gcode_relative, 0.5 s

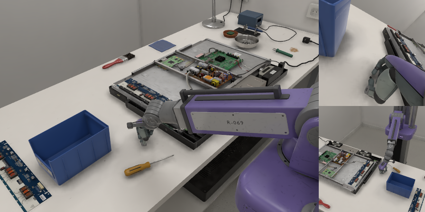R 602 94 804, -3 15 -99, 88 -46 -10, 0, tips 17 33 104, 19 62 104, 7 36 86, -9 31 78, -18 32 70. Camera -45 626 1596, 57 -56 -59, -71 -70 -2

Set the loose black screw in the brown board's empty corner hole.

G91 G1 X0.4 Y0.1 Z-4.8 A0.0 B0.0 C0.0 S0.7
